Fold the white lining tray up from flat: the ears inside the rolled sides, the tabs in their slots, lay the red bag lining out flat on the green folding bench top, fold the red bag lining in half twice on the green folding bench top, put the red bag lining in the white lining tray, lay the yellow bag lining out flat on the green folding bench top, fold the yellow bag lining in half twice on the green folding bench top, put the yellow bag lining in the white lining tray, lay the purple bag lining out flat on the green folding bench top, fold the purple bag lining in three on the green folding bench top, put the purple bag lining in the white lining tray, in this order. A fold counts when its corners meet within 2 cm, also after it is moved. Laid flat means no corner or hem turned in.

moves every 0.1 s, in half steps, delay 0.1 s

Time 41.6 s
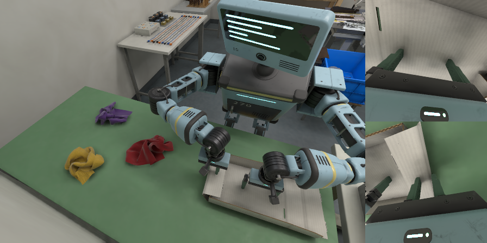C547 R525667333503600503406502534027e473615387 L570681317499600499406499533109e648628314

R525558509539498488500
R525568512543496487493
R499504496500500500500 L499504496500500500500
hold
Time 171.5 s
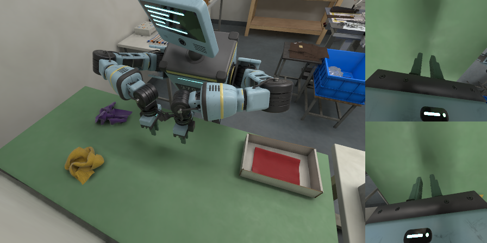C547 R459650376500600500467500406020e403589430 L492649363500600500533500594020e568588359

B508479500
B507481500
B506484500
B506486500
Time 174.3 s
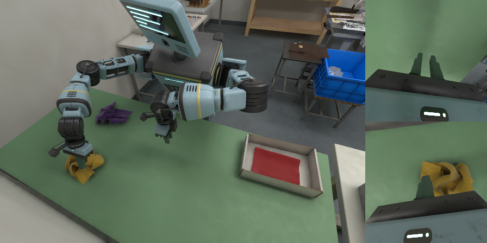C547 R380667339486594469406496533000e382603432 L477649364500600500533500594020e555588360

R483508488494512497500
R496502496497504500500
hold
hold
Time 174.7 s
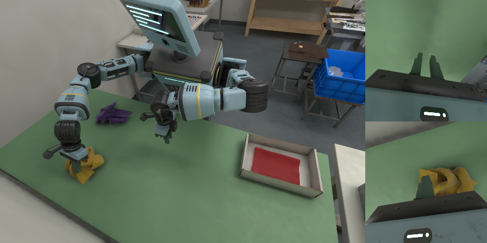C547 R376668336485593467409500541000e382605431 L477649364500600500533500594020e555588360

hold
hold
hold
R501500501
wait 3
R497522500
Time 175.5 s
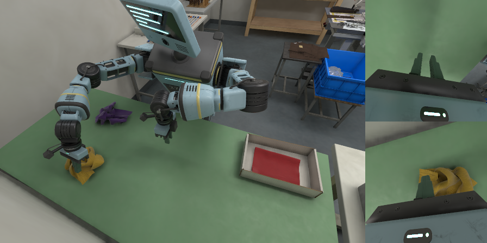C547 R377668337484593467409500541000e382605431 L477649364500600500533500594020e555588360

R494546503
R490562504
R491562503
R496544501501498501500
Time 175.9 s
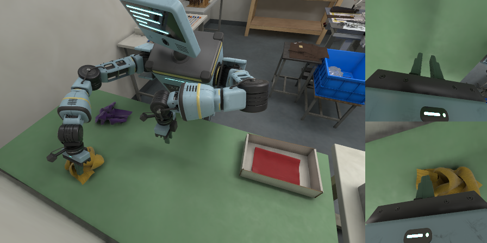C547 R375678337485593467409500541000e381611431 L477649364500600500533500594020e555588360

R503522500501494501500
R514506498505474509500e506498495
R524506494511450514500e510500490
R536506491515430519500e515500483
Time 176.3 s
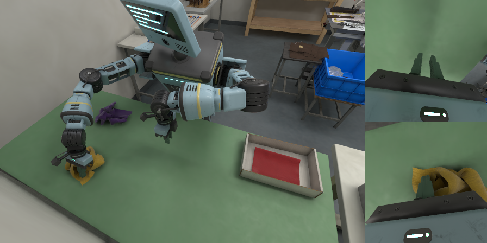C547 R377682337485593467404494529000e382612429 L477649364500600500533500594020e555588360

R541506491516420520500e515504483
R551506493519414520500e520500481
R555506497521414519500
R559508502521412519500
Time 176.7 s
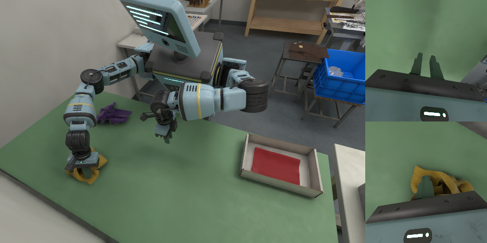C547 R386682335489595471407480470000e386612426 L477649364500600500533500594020e555588360

R559508507519412518500
R560508514521412513500
R557510520522412512500e516498488
R559510524522410509500
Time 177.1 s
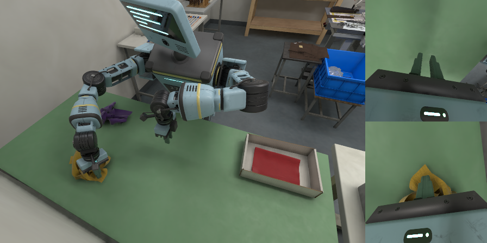C547 R397682337494597478446478419000e389612423 L478649364500600500533500594020e555588360

R561508530524410505500
R564508539525410504500
R565508546521408502500e507496493
R569508556517408500500
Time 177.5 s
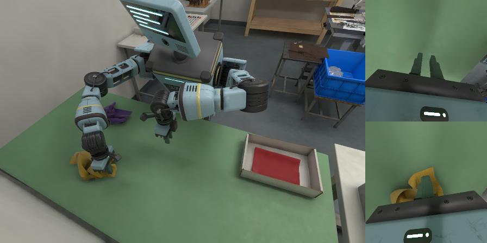C547 R410683344498600492509492401000e391612421 L477649364500600500533500594020e555588360

R570506566514410500500
R569506573511412500500
R563506575506420500500e478490521
R556506582503432500500e474484525
